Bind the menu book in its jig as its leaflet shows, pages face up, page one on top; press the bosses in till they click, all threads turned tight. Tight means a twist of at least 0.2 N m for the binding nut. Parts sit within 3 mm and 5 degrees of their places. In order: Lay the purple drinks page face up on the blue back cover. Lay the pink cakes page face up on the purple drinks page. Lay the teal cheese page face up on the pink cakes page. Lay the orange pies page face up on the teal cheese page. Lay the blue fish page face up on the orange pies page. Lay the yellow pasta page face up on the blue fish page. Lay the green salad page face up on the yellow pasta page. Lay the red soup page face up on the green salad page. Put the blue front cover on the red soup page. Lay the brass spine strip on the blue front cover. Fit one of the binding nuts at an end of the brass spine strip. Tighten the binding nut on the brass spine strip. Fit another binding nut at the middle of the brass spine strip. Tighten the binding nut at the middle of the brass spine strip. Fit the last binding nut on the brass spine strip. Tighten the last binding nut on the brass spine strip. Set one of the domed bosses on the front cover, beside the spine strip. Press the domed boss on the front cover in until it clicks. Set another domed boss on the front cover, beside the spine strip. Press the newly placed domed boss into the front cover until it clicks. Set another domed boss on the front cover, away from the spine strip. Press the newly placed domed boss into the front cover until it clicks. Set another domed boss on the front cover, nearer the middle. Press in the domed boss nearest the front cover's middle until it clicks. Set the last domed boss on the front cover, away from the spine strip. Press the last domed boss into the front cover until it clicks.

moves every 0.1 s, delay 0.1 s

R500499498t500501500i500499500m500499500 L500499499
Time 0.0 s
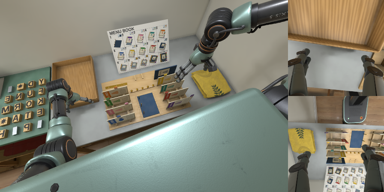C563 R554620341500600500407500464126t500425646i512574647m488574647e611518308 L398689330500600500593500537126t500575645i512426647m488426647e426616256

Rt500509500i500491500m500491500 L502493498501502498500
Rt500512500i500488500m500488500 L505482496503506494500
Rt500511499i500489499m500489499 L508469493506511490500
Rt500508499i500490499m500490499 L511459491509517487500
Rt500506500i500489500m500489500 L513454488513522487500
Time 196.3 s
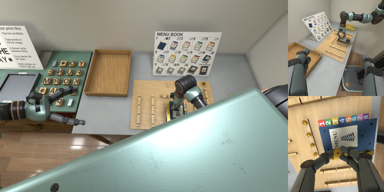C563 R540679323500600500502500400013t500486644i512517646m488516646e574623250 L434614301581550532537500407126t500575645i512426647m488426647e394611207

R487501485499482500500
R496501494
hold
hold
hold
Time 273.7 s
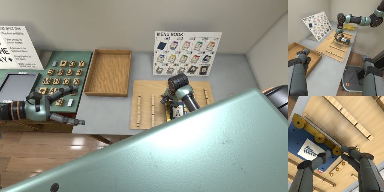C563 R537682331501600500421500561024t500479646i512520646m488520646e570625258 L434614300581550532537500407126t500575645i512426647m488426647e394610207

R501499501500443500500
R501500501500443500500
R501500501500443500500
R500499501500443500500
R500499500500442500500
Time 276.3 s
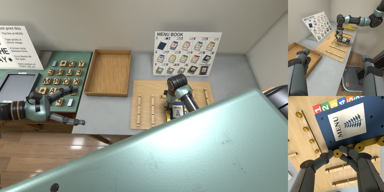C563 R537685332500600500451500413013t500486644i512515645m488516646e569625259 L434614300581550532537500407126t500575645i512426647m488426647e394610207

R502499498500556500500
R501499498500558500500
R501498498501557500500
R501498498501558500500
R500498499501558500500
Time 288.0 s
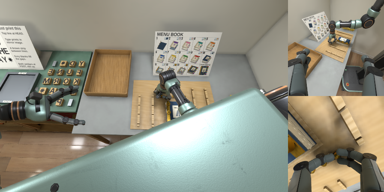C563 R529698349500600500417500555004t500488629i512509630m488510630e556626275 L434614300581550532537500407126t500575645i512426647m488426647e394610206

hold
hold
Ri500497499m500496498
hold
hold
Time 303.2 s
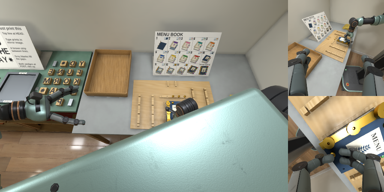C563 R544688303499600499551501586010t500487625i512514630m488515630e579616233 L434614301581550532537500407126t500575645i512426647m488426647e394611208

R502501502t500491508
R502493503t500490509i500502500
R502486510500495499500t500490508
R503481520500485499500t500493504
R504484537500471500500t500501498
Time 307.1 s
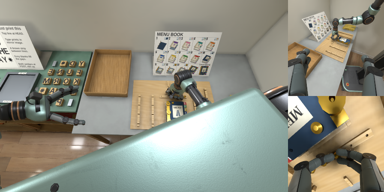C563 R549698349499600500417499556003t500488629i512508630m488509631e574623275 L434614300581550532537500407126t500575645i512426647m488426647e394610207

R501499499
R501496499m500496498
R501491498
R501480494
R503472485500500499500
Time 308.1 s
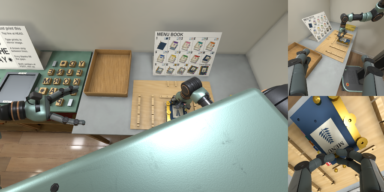C563 R554685321500600501417500556002t500489629i512507630m488508630e593615253 L434614300581550532536500407126t500575645i512426647m488426647e393610207

R511501439
R509505452m500498499
R506508469
R503506484499500500500
hold
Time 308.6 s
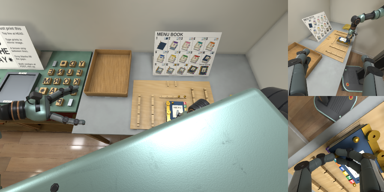C563 R558688300500600500417500556001t500489629i512507630m488508630e599606236 L434614301581550532537500407126t500575645i512426647m488426647e394611207

hold
hold
hold
R501501499
R501502500
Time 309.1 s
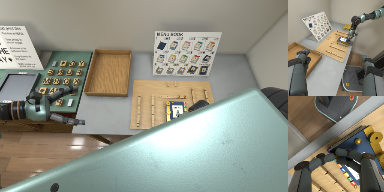C563 R558688299500600500417500556001t500489629i512507630m488508630e599606236 L434614301581550532537500407126t500575645i512426647m488426647e393611207

R500502500
R500501500
R500499500
hold
hold
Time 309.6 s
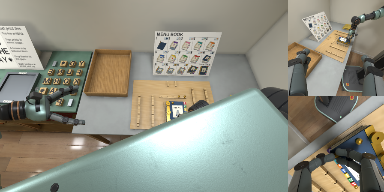C563 R558688300500600500417500556002t500489629i512507630m488508630e599606236 L434614301581550532537500407126t500575645i512426647m488426647e393611207

hold
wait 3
R500498500
R500497500500500501500
R499498500
hold
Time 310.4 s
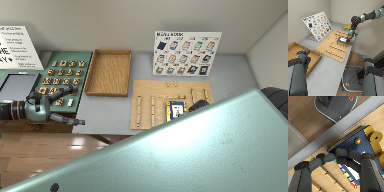C563 R558688300500600500417500556002t500489629i512507630m488508631e599605236 L434614301581550532537500407126t500575645i512426647m488426647e393611207

R500501500
R500502500
R500503500
R501499499
Rm500498499
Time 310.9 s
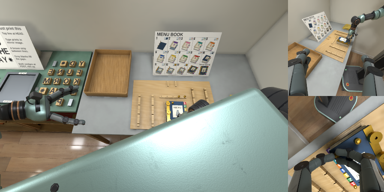C563 R558688300500600500417500556002t500489629i512507630m488507630e599606237 L434614301581550532537500407126t500575645i512426647m488426647e394611207

hold
R500500500
hold
hold
Rm500498499
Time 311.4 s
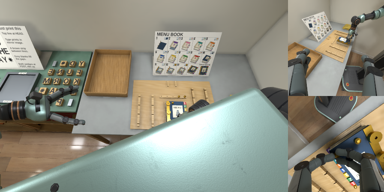C563 R558688300500600500417500556001t500489629i512507630m488508630e599606236 L434614301581550532537500407126t500575645i512426647m488426647e394611207

R500500501
hold
R499500500
R499500499
hold
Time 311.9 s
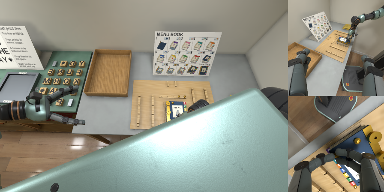C563 R557688300500600500417500556001t500489629i512507630m488508630e599606236 L434614301581550532537500407126t500575645i512426647m488426647e393611207

R501500498
hold
hold
R502500499
hold
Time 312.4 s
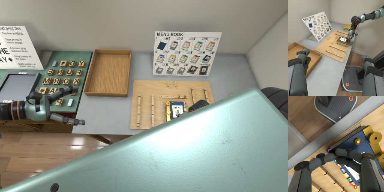C563 R558688300500600500417500556001t500489629i512507630m488508630e599606236 L434614301581550532537500407126t500575645i512426647m488426647e394611207

R501500501
hold
R500500501
hold
R499500500
hold
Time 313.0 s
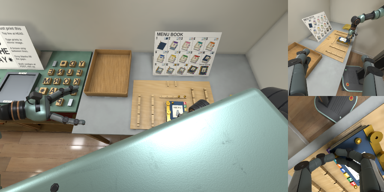C563 R558688300500600500417500556001t500489629i512507630m488507630e599606237 L434614301581550532537500407126t500575645i512426647m488426647e394611207

R500500500t500504498m500497499
Ri500497499
hold
hold
R500499500
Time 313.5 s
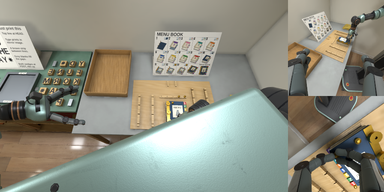C563 R558688300500600500417500556001t500489629i512507630m488507630e599606237 L434614301581550532537500407126t500575645i512426647m488426647e394611207

R500498500
R500498499t500503498i500498499m500498499
hold
R500500498
R500501499
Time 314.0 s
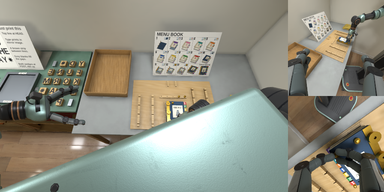C563 R558688300500600500417500556001t500489629i512507630m488507631e599606236 L434614301581550532537500407126t500575645i512426647m488426647e393611207

R500503499
R500504500
R500499500
hold
hold
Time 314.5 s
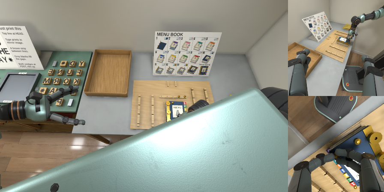C563 R557688300500600500417500556001t500488629i512507630m488507630e599606236 L434614301581550532537500407126t500575645i512426647m488426647e394611207

hold
hold
hold
Rt500503499
hold
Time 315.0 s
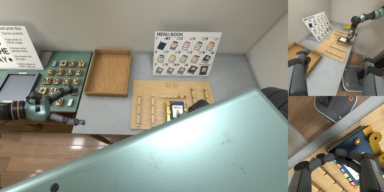C563 R557688300500600500417500556001t500489629i512507630m488507630e599606236 L434614301581550532537500407126t500575645i512426647m488426647e394611207

R500500500
hold
hold
R499500499
R499500498
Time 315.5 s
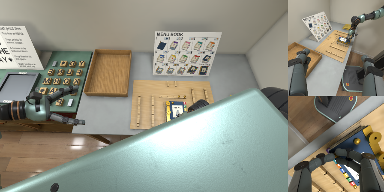C563 R557688300500600500417500556001t500489629i512507630m488507630e598606236 L434614301581550532537500407126t500575645i512426647m488426647e393611207

R500500498t500503498
R501500498
R502500499t500504498i500497499
hold
R502500500m500497499
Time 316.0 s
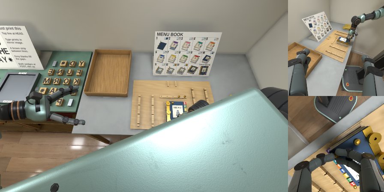C563 R557688300500600500417500556001t500489630i512507630m488507631e599606236 L434614301581550532537500407126t500575645i512426647m488426647e394611207

Rt500503498i500498499m500498499
R501500501
R500500501
hold
R499500499501500500500
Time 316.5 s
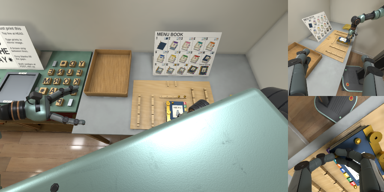C563 R558688300500600500417500556001t500489630i512507630m488507631e599606236 L434614301581550532537500407126t500575645i512426647m488426647e393611207

hold
hold
R500499499t500504498i500497499m500497499
hold
R500498500
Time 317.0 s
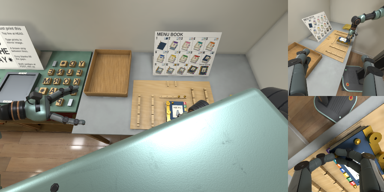C563 R557688300500600500417499556001t500489630i512507630m488507631e599606236 L434614301581550532537500407126t500575645i512426647m488426647e393611207

Rt500503498i500498499m500498499
R500498500499500500500
R500500499
R500502499
R501503499
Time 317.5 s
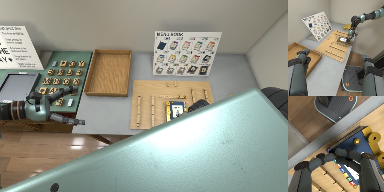C563 R557688300500600500417500556001t500489630i512507630m488507631e598606236 L434614301581550532537500407126t500575645i512426647m488426647e393611207

R500499499
Rt500504498m500498499
hold
R501500500
hold
hold
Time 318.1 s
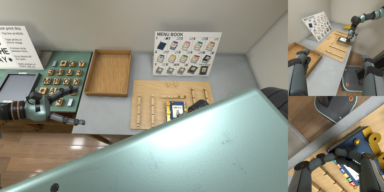C563 R557688300500600499417500556001t500489630i512507630m488507631e598606236 L434614301581550532537500407126t500575645i512426647m488426647e393611207

R501498499t500503498
R501497499500500499500
R501497499497500495500
R500497500493500490500
R500498500492500488500
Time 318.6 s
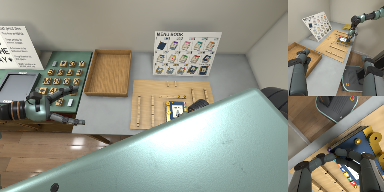C563 R558687300505600496417506556001t500489630i512507630m488507631e593610236 L434614301581550532537500407126t500575645i512426647m488426647e393611207

R500499499492500489500
R500500499495500493500
R501501500498500497500
hold
R501500499
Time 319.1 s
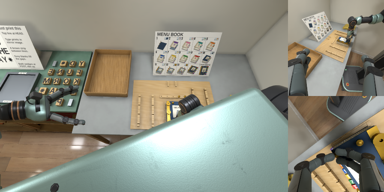C563 R558687299518598487419522555001t500489630i512507630m488507631e584616238 L434614301581550532537500407126t500575645i512426647m488426647e394611207

hold
hold
hold
hold
R499500500
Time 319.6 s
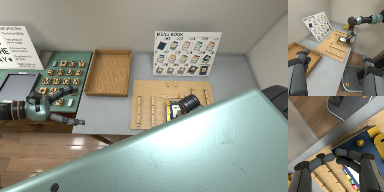C563 R558687299518598487419522555001t500489630i512507630m488507631e584616237 L434614301581550532537500407126t500575645i512426647m488426647e394611207

hold
hold
R501500499
R501501499
R501502499
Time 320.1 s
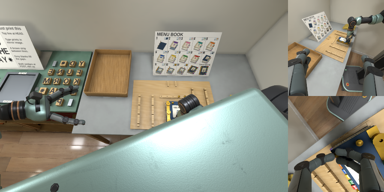C563 R558688299518598487419522555001t500489630i512507630m488507631e583616237 L434614301581550532537500407126t500575645i512426647m488426647e394611207

R500503499
R501499499
R501499499t500504498
hold
R500500500
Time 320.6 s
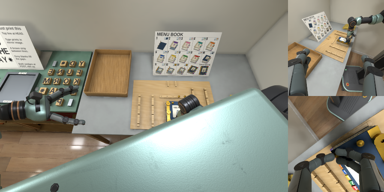C563 R558688299518598487419522555001t500489630i512507630m488507631e583616237 L434614301581550532537500407126t500575645i512426647m488426647e394611207

hold
hold
Rt500503498
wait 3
R500500499
R500501499
hold
Rt500504498
hold
Ri500497499m500497499
hold
R500499500
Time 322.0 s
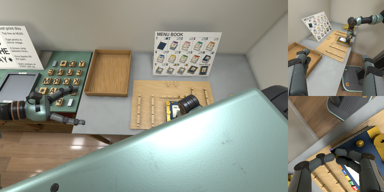C563 R558688299518598487419522555001t500488630i512506630m488507630e583616237 L434614301581550532537500407126t500575645i512426647m488426647e394611207

Rt500505498
R501499499
R501499499t500503498i500498499m500498499
R502499500
hold
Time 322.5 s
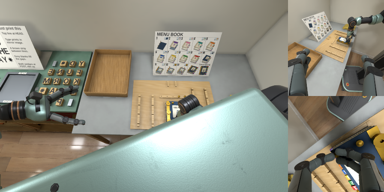C563 R558688299518598487419522555001t500489630i512507631m488507631e583616238 L434614301581550532537500407126t500575645i512426647m488426647e394611207

R501502500
R500503500
R500503499
hold
Rt500504498m500498499
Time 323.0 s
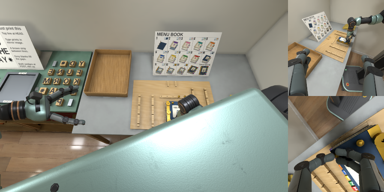C563 R558689300518598487419522555001t500488630i512506630m488507630e583616238 L434614301581550532537500407126t500575645i512426647m488426647e394611207

hold
Rt500505498
R501500500
hold
hold
